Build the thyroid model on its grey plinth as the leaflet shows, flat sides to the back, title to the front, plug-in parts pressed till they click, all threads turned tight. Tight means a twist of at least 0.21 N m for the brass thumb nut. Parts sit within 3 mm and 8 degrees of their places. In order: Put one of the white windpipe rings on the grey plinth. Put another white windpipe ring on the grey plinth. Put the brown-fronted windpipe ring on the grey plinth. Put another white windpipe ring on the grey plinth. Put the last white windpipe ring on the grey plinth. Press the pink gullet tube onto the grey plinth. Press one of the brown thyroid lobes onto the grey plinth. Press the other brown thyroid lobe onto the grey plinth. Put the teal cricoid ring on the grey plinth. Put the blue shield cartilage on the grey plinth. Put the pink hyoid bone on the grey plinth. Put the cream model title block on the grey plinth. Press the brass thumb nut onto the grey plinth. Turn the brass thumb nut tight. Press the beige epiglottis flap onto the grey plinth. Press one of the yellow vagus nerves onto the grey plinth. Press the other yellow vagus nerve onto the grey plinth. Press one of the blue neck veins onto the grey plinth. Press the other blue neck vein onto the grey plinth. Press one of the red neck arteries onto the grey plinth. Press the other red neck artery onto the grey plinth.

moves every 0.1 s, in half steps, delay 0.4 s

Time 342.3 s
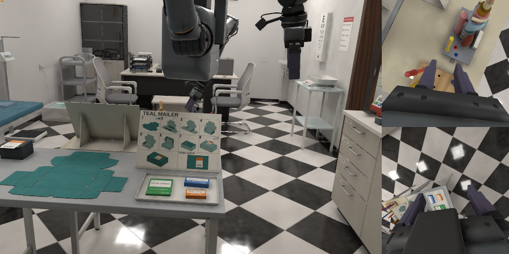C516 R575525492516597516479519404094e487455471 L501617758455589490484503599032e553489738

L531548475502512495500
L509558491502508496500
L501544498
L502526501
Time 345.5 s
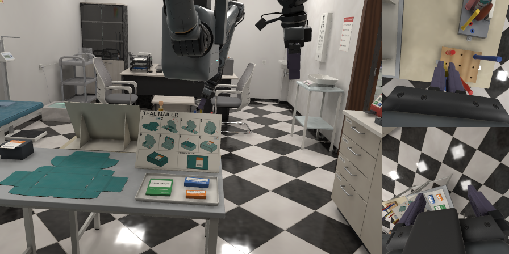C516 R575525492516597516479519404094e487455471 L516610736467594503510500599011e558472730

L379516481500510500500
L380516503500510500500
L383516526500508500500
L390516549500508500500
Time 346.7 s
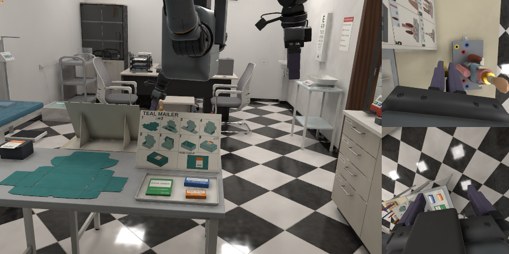C516 R575525492516597516479519404094e487455471 L445618746468594509528500596011e535517742

L490528513
L500518504
L502506501
hold
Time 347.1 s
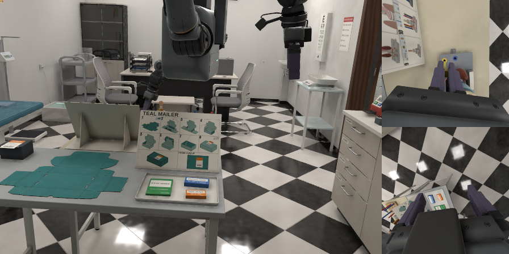C516 R575525492516597516479519404094e487455471 L433623760468594510532501595011e523528740

hold
L500510500
L502522501
L500524500
L500520500
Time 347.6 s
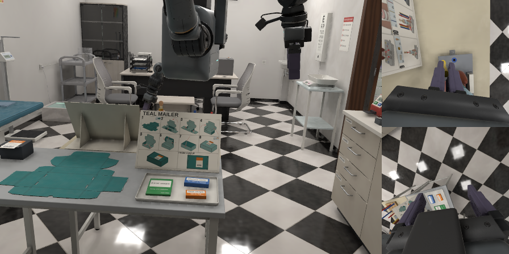C516 R575525492516597516479519404094e487455471 L432626761468594511531500595011e521531739

L500512500500502500500
hold
hold
L500510500
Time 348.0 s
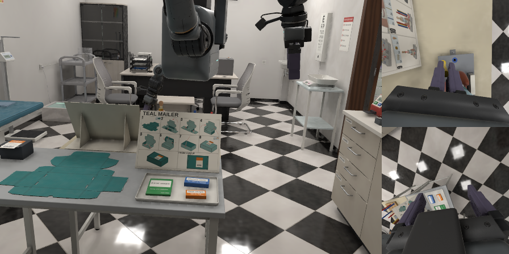C516 R575525492516597516479519404094e487455471 L432630761468594510531500595011e520532738

L500520500
L498524499
L497520501
L498518499
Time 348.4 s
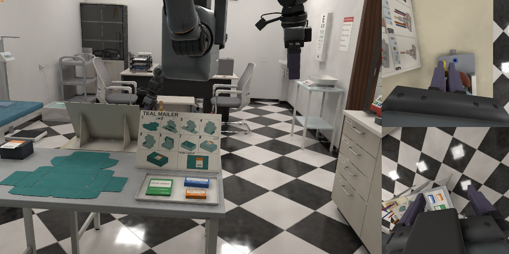C516 R575525492516597516479519404094e487455471 L432631761468594511532500595011e519533738

hold
L501506498
L501496498
L501494498
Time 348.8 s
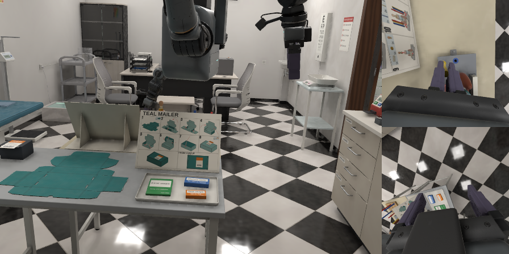C516 R575525492516597516479519404094e487455471 L432634761468594510532501595011e518534737

L500492500
hold
hold
L500492500498500499513
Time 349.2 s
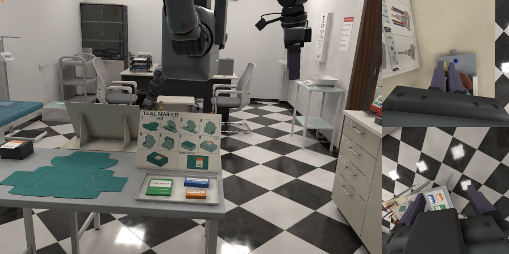C516 R575525492516597516479519404094e487455471 L432634761468594511532500595011e519534738

hold
hold
L500494500
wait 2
L500488500
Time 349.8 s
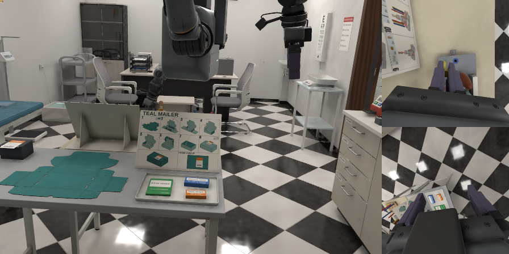C516 R575525492516597516479519404094e487455471 L432634761467594511532500595013e519534738

L500466500
L511440500501500498500
L528420495498500495500
L562426489497500492500
